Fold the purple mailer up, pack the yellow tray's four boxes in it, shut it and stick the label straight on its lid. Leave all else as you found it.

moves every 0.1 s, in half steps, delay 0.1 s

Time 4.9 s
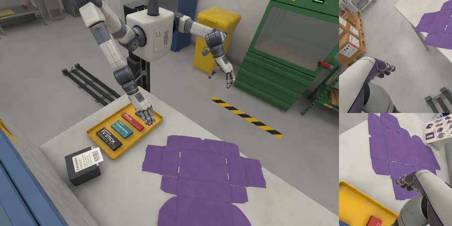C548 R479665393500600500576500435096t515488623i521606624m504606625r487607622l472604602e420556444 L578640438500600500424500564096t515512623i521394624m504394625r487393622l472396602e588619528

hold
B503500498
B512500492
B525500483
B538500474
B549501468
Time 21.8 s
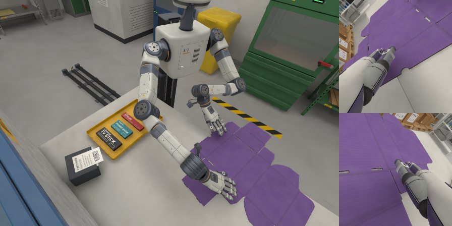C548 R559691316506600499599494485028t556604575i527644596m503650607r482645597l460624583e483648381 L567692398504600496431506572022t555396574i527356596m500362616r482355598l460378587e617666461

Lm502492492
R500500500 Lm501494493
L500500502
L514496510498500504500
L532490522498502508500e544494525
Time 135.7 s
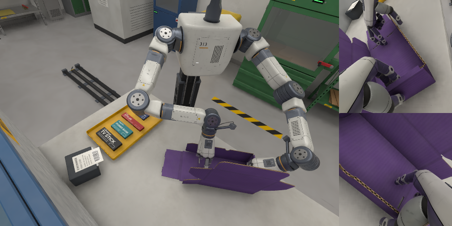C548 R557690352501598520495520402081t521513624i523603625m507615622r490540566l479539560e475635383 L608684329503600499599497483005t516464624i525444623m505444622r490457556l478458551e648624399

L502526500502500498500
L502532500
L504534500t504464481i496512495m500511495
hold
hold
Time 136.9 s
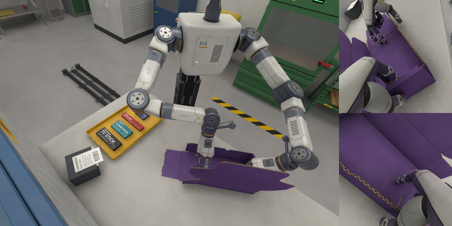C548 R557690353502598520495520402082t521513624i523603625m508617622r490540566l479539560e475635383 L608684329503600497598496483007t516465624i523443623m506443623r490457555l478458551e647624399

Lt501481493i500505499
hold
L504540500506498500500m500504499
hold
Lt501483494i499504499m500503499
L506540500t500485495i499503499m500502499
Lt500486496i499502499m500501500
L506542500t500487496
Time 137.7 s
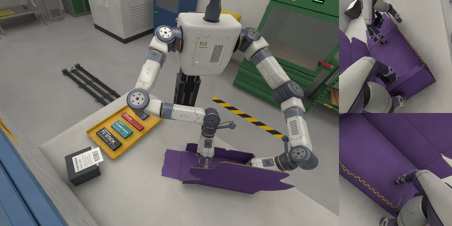C548 R556690353502598520495520402082t521513624i523603625m508617622r490540566l479539560e475635383 L608684329503600497598496483008t516466624i523443624m506443623r490457554l478458551e648625399

Lt500487496m500501500
Lt500488497i500502500
Lm500501500
Li500501500
hold
hold
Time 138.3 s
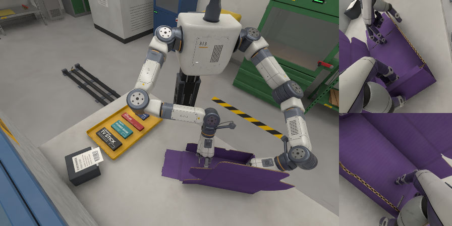C548 R556690353502598520495521402082t521513624i523603625m508617622r490540566l479539560e475635383 L608685329503600496598496483010t516467625i523442625m506442624r490457553l478458551e648625399

L508542500t500490497m501500500
Lt500491498i500501500
Lt500492498i500500499m500499500r500500504
Lt499492498i500499500l501501501
L508542500t499493498r500501505
Lr500501506l501501502
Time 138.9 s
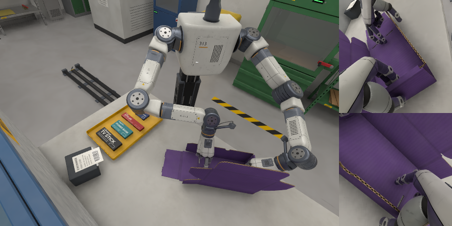C548 R556690353502598520495521402082t521513624i523603625m508617622r490540566l479539560e475635383 L608685329503600496598496483013t516468625i523440624m506440624r490457552l478458551e648625399

hold
Lr500501507l501500502
hold
hold
Lt500495499r499500505
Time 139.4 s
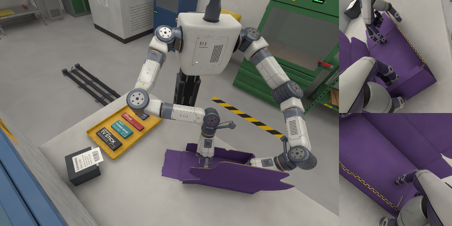C548 R556690353502598520495521402082t521514624i523603625m508617622r490540566l479539560e475635383 L608685329504600496598496483014t516469625i523440625m506440624r490458553l479459554e648625399

Lt500498500r500500502
Lt500501500i500499500m500499500r500500501
Lt500501500i500498500m500498500
L512536500r500500502
L514520502r500500502
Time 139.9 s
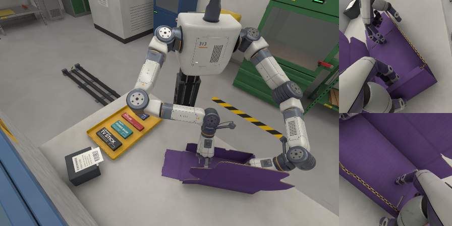C548 R556690352502598520495521402082t521514624i523603625m508617622r490540566l479539560e475635383 L607686329504600496598496483019t516472625i523438625m506439624r491458550l479459554e647625399

L514506502
L514492500
L510482500t500498499r500501503l500500499
Rm500497502 L506486498
Li500502500m500502500r500500501
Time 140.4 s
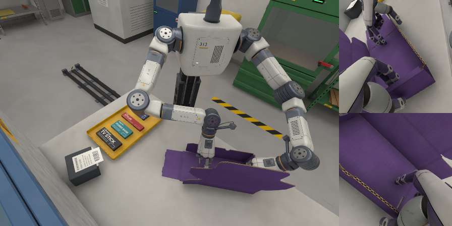C548 R557690352502598520495520402081t520513624i523603625m508615622r490540566l479539560e475635383 L609684330504600499599496483019t516471625i524437625m506437625r491458553l478459554e649624400

L500502498t500501500m500503499
hold
Lt499499500m500501500r500500502l500501502
Lt499495500i500501500m500499501r499502512l501502507
Li500500499
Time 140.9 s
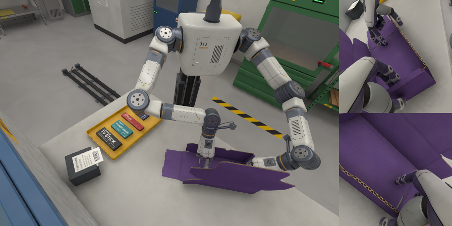C548 R557690352502598520495520402081t520513624i523603625m508615622r490540566l479539560e475635383 L609682330503600499599497484019t516471625i524437625m506437625r491458554l478460553e649624400

Lt500495500i500500499
Lt501493498i499505499m500504499
Lt502479492i498513497m499512495r500499499l500499498
Lt504467483i497519493m499518491r500500497l501500497
Lt505465481i498517493m499516492r500500497l501500497
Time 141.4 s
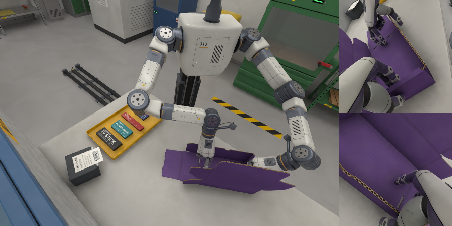C548 R557690352501598520495520402081t520513624i523603625m508615622r490540566l479539560e475635383 L609682330504600499599496484007t515464624i523442624m506442624r490459564l479461559e649624400

Lt505465481i498514494r500500497l501499497
Lt505466482i498513495m499511495r500499497l501500497
Ll500500498
Lt504467482r500499497l500500498
Ll500500498
hold
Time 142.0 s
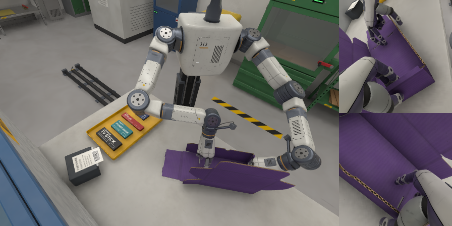C548 R557690352501598520495520402081t520513624i523603625m507615622r490540566l479539560e475635383 L609683330504600499599496484003t515462623i523443624m505443623r490459558l479460554e649624400

L496506496r500499498l500499498
L496512496
L496518498
L496524498
L496530498r499499499l500499499
L496536498i498514494m500512494
